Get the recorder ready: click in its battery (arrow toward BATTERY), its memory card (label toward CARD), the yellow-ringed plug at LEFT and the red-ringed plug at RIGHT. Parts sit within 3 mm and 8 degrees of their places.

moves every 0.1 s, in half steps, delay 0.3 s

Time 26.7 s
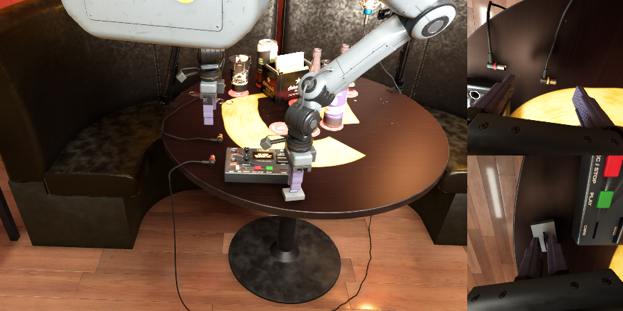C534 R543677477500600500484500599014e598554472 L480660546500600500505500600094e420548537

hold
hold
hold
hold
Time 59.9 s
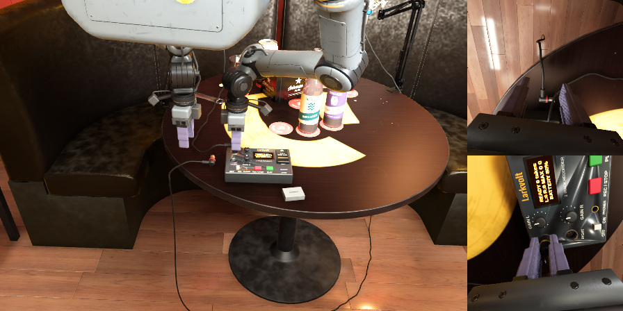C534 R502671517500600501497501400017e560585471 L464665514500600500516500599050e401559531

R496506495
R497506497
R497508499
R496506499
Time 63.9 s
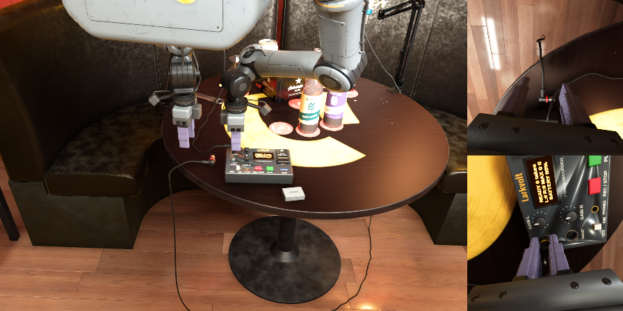C534 R502671517502600501497501400017e559585472 L464665514500600500516500599050e401559531

R495504504
R496502501
R497502499
R497504499
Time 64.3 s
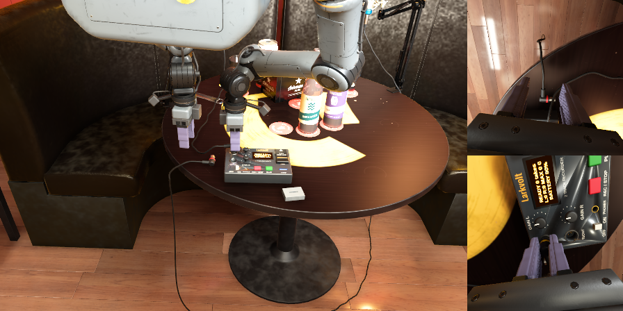C534 R501671517502600500497500400017e558585472 L464665514500600499516501599050e401559531

hold
R497506499
hold
R500506500
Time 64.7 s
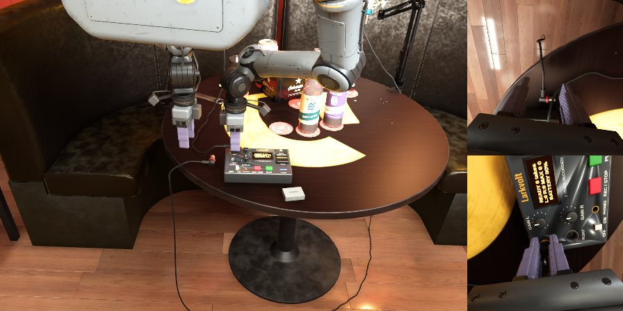C534 R501671517501600500497500400017e558585472 L464665514500600499516500599050e401559531

R500508500500500500500
hold
hold
R501506497
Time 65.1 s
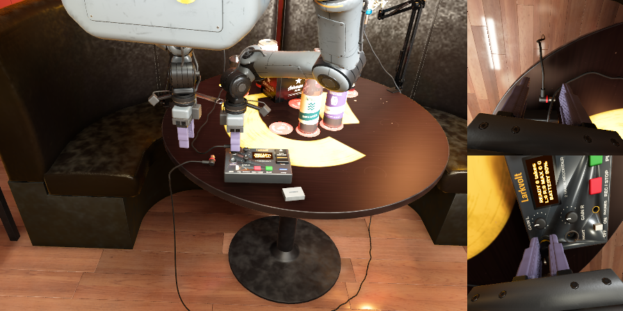C534 R501672517501600500497500400017e558585472 L464665514500600499516500599050e401559531

hold
hold
R500500500
hold
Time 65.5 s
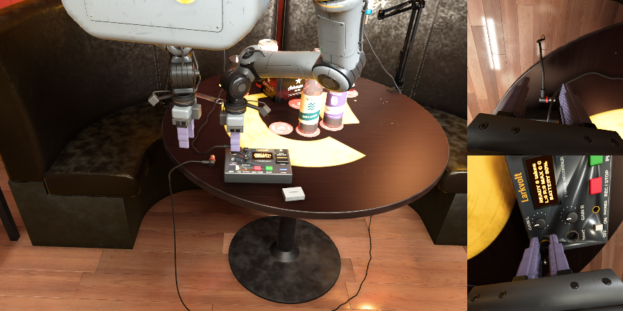C534 R501672517501600500497500400017e558585472 L464665514500600499516500599050e401559531

hold
hold
hold
R500504500501500502500
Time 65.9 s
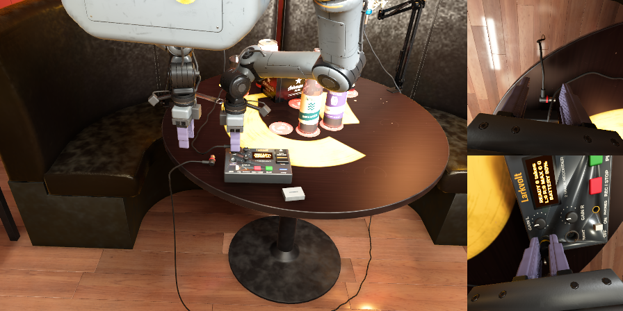C534 R501672517501600500497500400017e558585472 L464665514500600499516501599050e401559531

R500508500
R499512498499500503500
R501516497
R501520497
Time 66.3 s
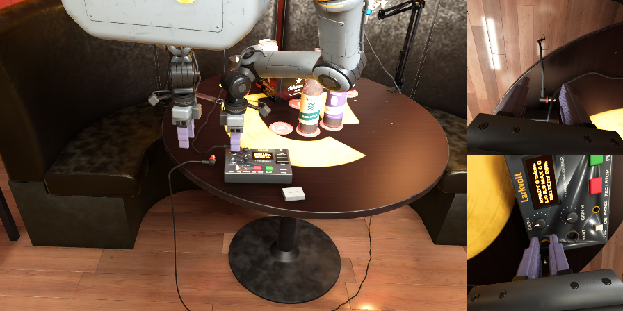C534 R501672517500600500497500400017e559585472 L464665514500600499516500599050e401559531

R501522497
R501526496
R501528496
R501526496
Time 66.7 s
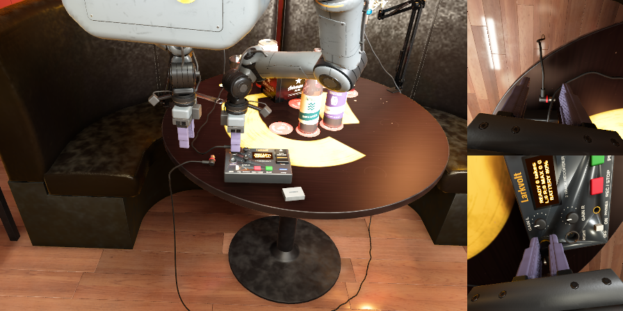C534 R502672517499600500497500400017e559585472 L464665514500600499516500599050e401559531

hold
hold
R499510498
R499502498501500497512
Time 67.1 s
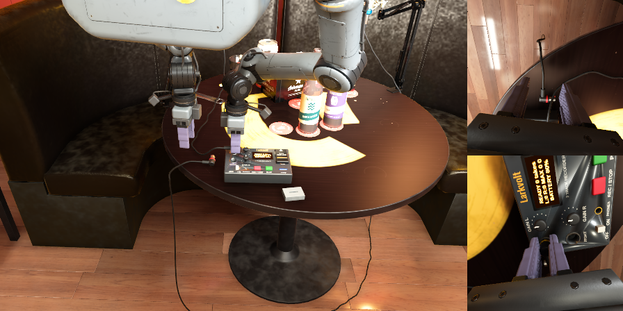C534 R502673517499600500497500400017e559585471 L464665514500600499516500599050e401559531

R500500500
R500500500500500500500
hold
hold
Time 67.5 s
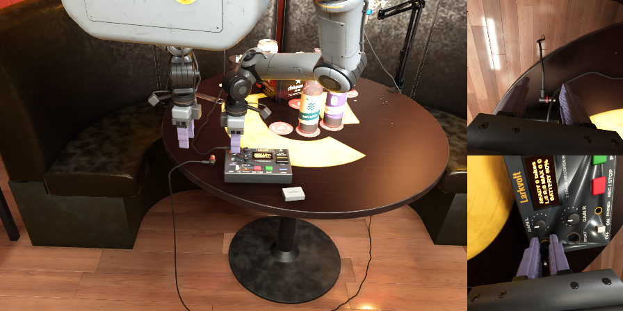C534 R501673517500600500497500400017e559586471 L464665514500600499516500599050e401559531

hold
R502490499 L510510499500496500473
R504478499 L523522499500494500500
R515466499 L540534495500490500500
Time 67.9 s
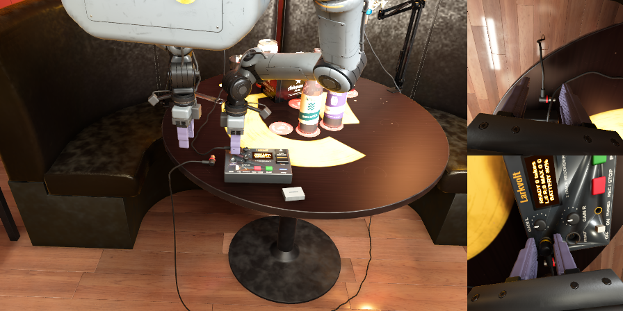C534 R501673517500600500497500400029e559585471 L464665514500600499516500599050e401559531

R525458500500500500505e526486508 L549544494500486500500
R530464500e531478517 L545548495500486500500
R525476500e529476516 L531548498502490499500
R510488499e514486510 L515546499
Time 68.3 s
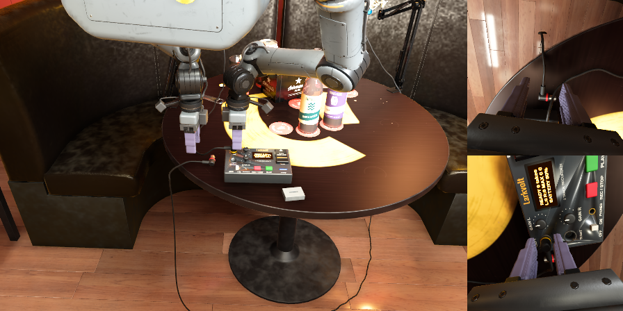C534 R503667516500600500497500400029e561585471 L470671514500600499510501599046e406562529

L504542499500498500500
L498532501
R500500500 L500520500
L500510500
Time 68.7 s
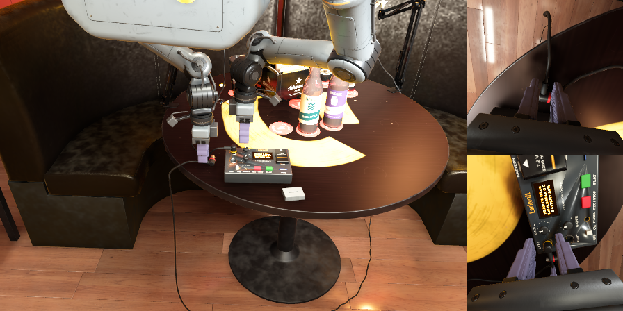C534 R508663516500600500497500400034e567581474 L476681513500600500504500600023e414569525

L500504500
hold
L500500500500500500477
hold
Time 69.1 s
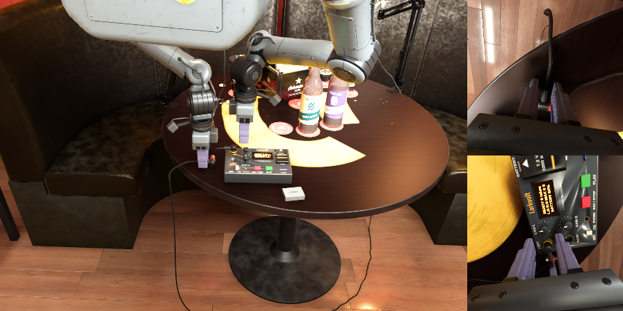C534 R508663516500600500497500400034e567581474 L476685513500600500504500600023e416571524

hold
hold
hold
hold
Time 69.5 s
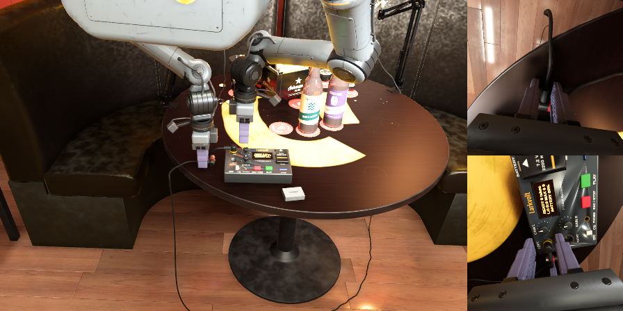C534 R508663516500600500497500400034e567581474 L476685513500600500504500600014e416571524

hold
hold
R498498501505494502500e513492502 L500500494
R496492501510486505500 L499496485
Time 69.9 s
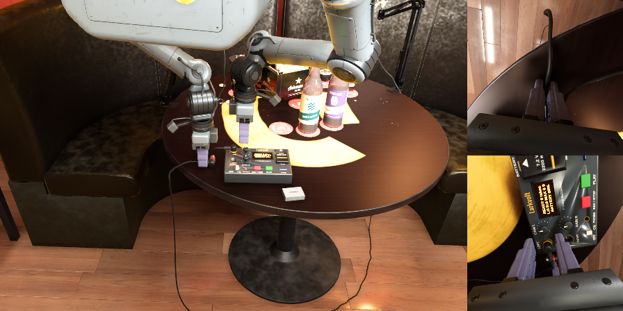C534 R508663516500600500497500400034e567581474 L476685513500600500504500600010e416571524

R494486500520472508500 L500484477
R489480499528460514500 L501472472
R487476498533452516500 L502458476495494498500
R485472499536448519500 L506448485487486494500e471482514
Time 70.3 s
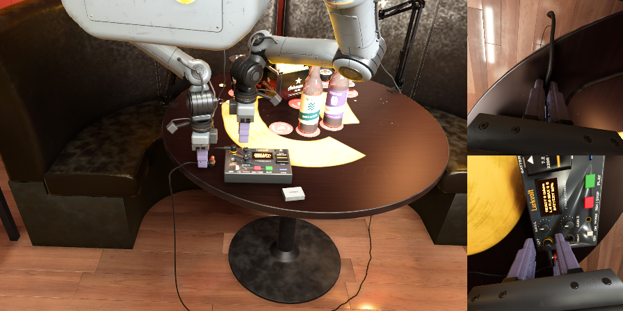C534 R507662517497600506505506400034e569580474 L476684511500600500504500600010e415571523

R480468498539446521500 L509450495476472487500e455480511
R482468498539446521500 L513458495464458481500e439488502
R482470496538448519500 L518464498456450475500
R480472496536452517500 L522466501452444472500
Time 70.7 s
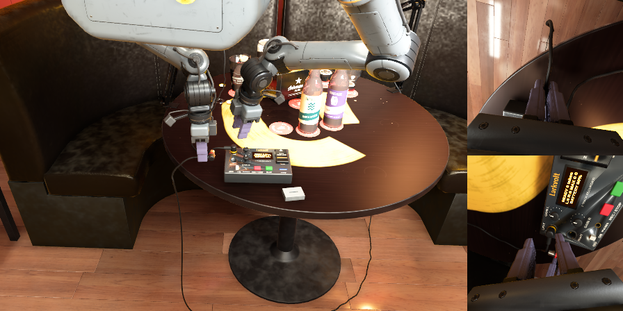C534 R504656516478594526538533413034e584576465 L477674507504600493496507600010e411569525

R477482493528462514500 L522468503450442471500
R476494491520472510500 L521468506450442471500
R475506489511484507500 L521468506453446474500
R478514491 L519472506460452476500
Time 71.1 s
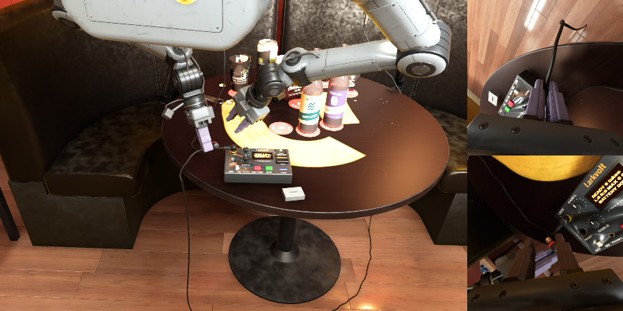C534 R499650515455581537559558445034e596569456 L481666506531590468463543583010e397568523

R480514492 L515478507471464483500
R486508496 L508486504482478489500
L505494502492490494500
hold
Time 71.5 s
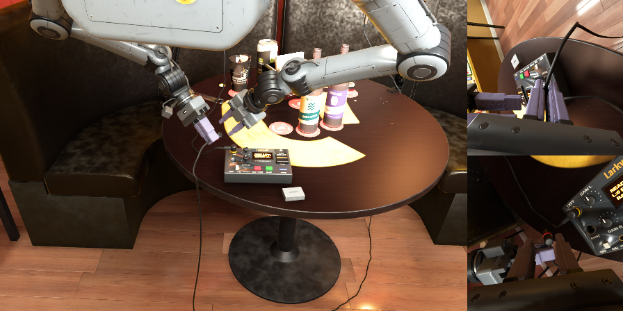C534 R494651513448577538562564455034e595570455 L485660508561568459449573545010e385572515

hold
hold
hold
hold
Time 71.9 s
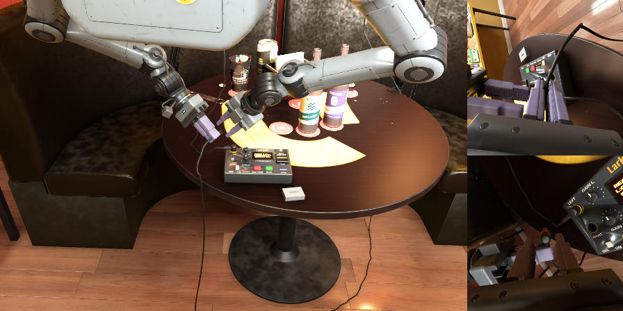C534 R493652513448577538562564455034e594572455 L486658508566564460449577537010e382573512

hold
hold
hold
hold
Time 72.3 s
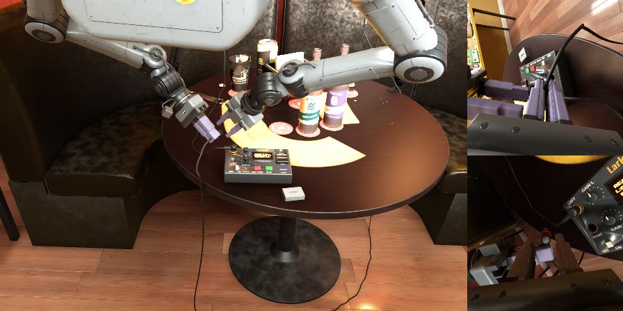C534 R493652513448577538562564455034e594572455 L486658508566564460449577538010e382573512

R497508503500500500494
R490516508
R483522512
R482526515502500499500
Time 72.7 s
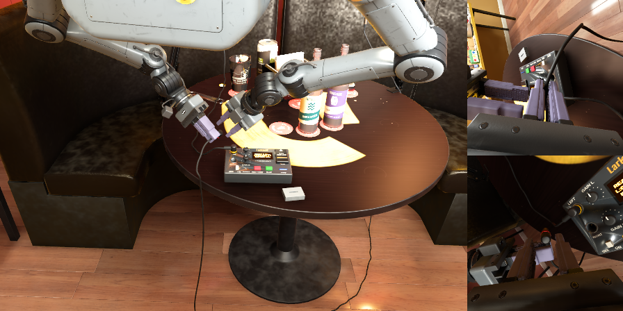C534 R493652513448577538562564455034e594572455 L486658508566564460449577538010e382573512

R485522512
R489514506
R497506503
hold
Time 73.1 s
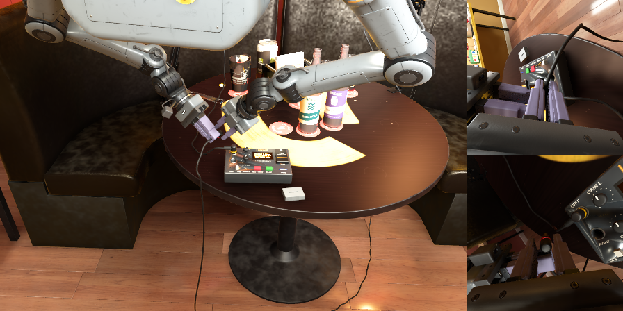C534 R490657516448576538562564455028e590575457 L486658508566564460448577538010e382573512

hold
R500500500500500500472
hold
hold
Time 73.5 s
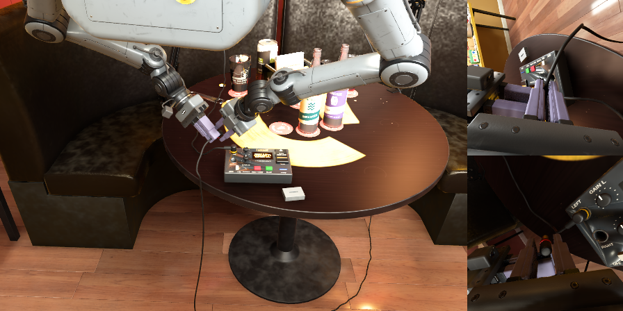C534 R489658516448576538562564455028e588576457 L486658508566564460449577538010e382573512

hold
hold
hold
hold
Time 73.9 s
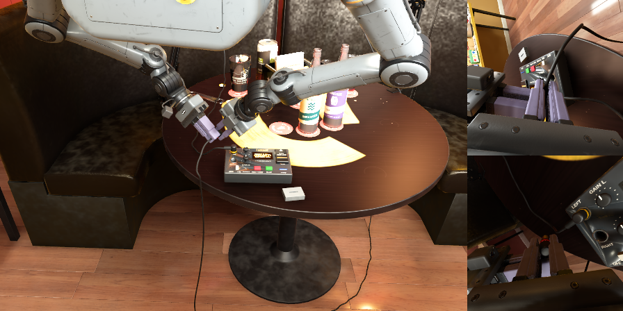C534 R489658516448576538562564455017e588576457 L486658508566564460449577538010e382573512

hold
L500500500498500501514
hold
hold
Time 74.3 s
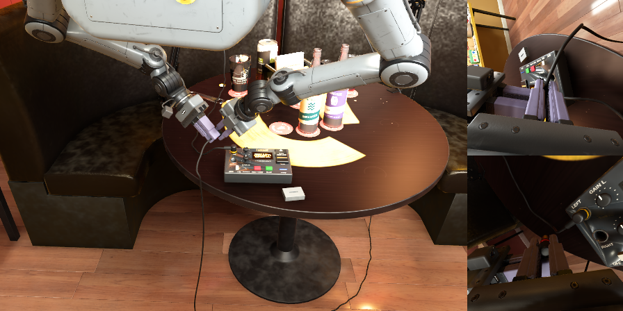C534 R489658516448576538562564455017e588576457 L486658508566564460449577538010e382573512

hold
hold
hold
L496496499
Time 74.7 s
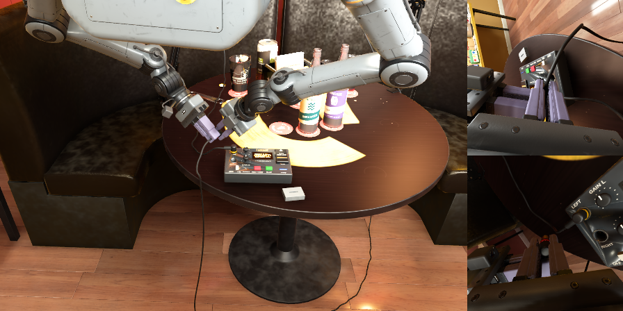C534 R489659516448577538562564455017e588576458 L486658508566564459448577537012e382573512

L485490501
L470478504e468478500
R500500500497502499500 L452464508e451466500
R506502498492510496500e498498507 L438454511e441458495
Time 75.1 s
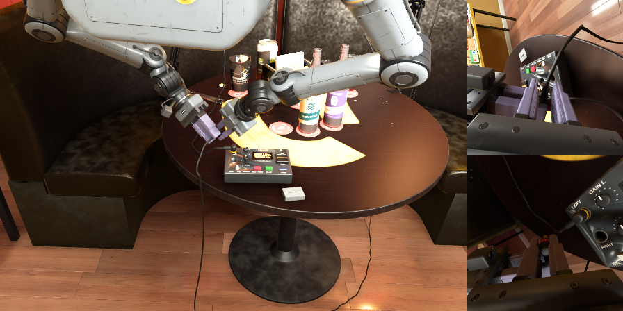C534 R489659516448576538562564455017e588576457 L486658508566564459448577537024e382573512

R510506492483522493500 L434450512e440454491
R519512487473536488500 L443458511
R523514481464550483500 L460470507
R528514476459558478500 L478482503
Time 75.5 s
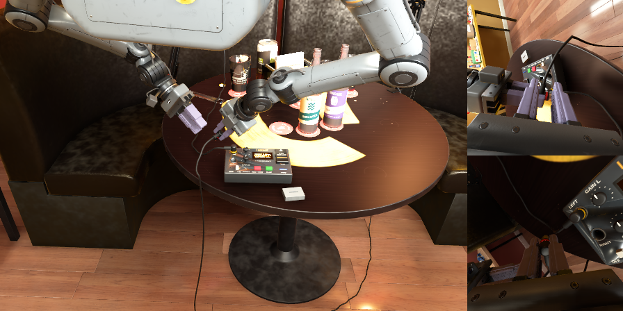C534 R490659516452579538561561449017e588576458 L474649510566564459448577537024e372566512

R531516474456562477500
R530516475456560477500
R527516474459558478500
R521516476464548483500
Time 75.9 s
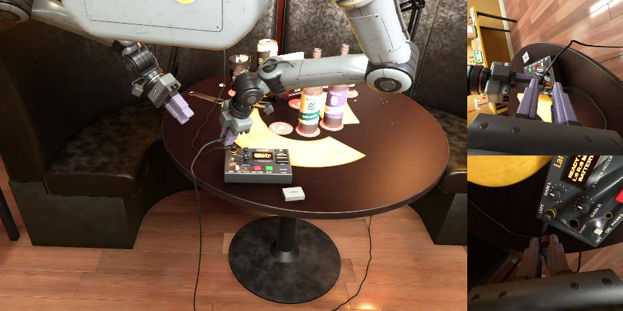C534 R495662511477593528540535415017e583580459 L466643511566564459448577537024e364559510

R516518480472536486500
R511518488482522491500
R504516494
R502510499497502499500
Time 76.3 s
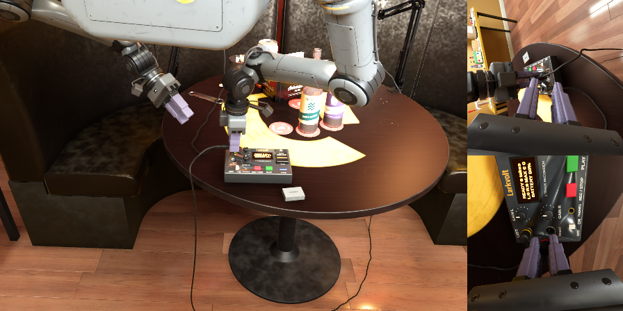C534 R501666506497600506506506400017e566588460 L466643511565564459448577537024e364559510

hold
hold
hold
hold
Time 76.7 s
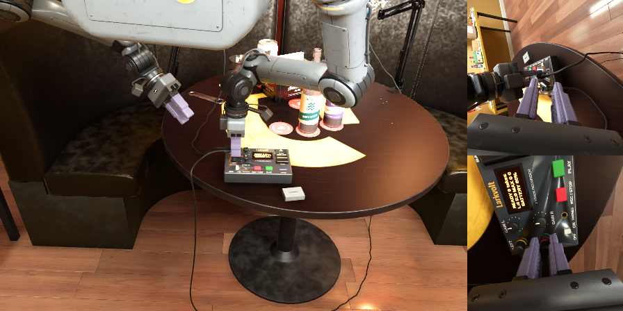C534 R502669505500600500498500400017e561590462 L467643511566564459448577537024e364559510

hold
hold
hold
hold
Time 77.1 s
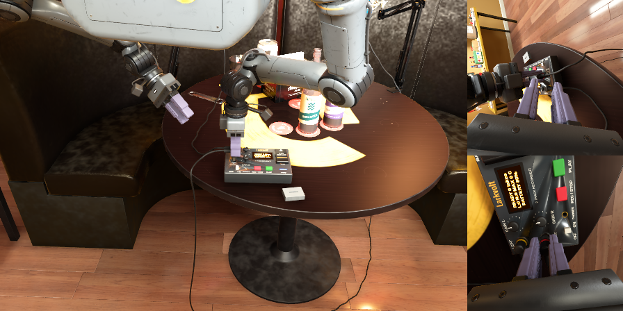C534 R501668505500600500499500400017e561590462 L467643511566564459448577537024e364559510

hold
hold
hold
hold
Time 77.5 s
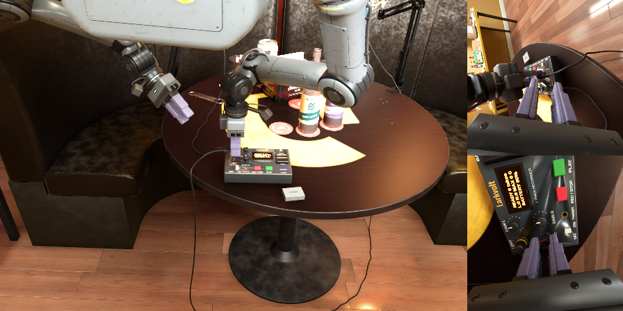C534 R502668505500600500499500400017e561590462 L467643511566564459448577537024e364559510

hold
hold
hold
hold
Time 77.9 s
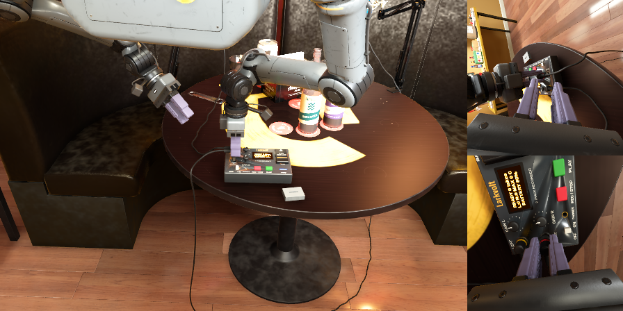C534 R502668505500600500499500400017e561590462 L467643511566564459448577537024e364559510

R498502501
hold
R497502499
R498504501
